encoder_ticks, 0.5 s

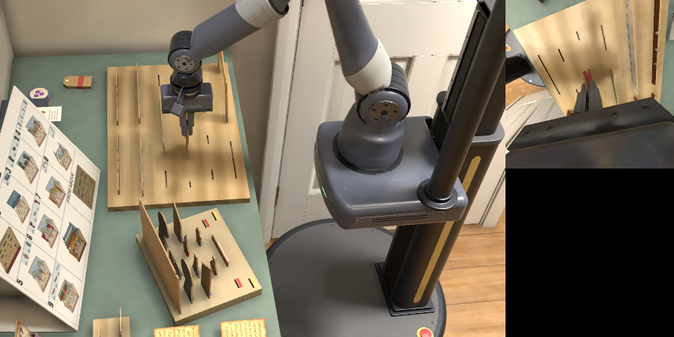R joints 10 35 95 0 50 80, 475 -72 108, 0 0 -100, 100 -1 0, 3. Torso joints 498. Base. Camera 561 1105 1283, -14 -66 -74, -99 14 6
2162,2442,3133,2051,2618,2962,3,498,0,0,2048

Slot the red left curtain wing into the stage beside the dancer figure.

2150,2402,3124,2050,2666,2963,0,498,0,0,2048
